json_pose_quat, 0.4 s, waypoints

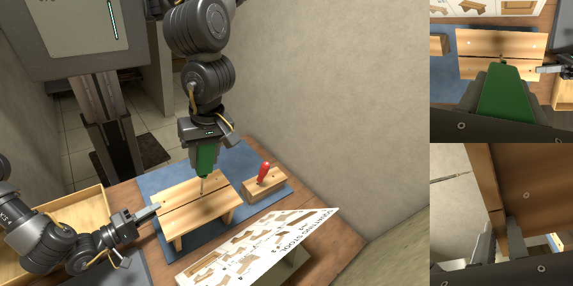R 521 -7 144, -6 100 0, 0 0 -100, 16. L 588 110 362, 2 0 -100, -28 -96 0, 42. Base. Camera 850 -86 723, -56 48 -68, 58 81 9
{"right": {"position": [0.521, -0.007, 0.144], "rotation": [0.708, -0.706, -0.022, 0.019], "gripper": 0.016}, "left": {"position": [0.588, 0.110, 0.362], "rotation": [0.001, -0.990, 0.141, -0.009], "gripper": 0.042}, "base": [0.000, 0.000, 0.000]}

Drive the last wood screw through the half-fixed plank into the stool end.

{"right": {"position": [0.522, -0.006, 0.143], "rotation": [0.708, -0.706, -0.022, 0.018], "gripper": 0.001}, "left": {"position": [0.579, 0.100, 0.361], "gripper": 0.032}}
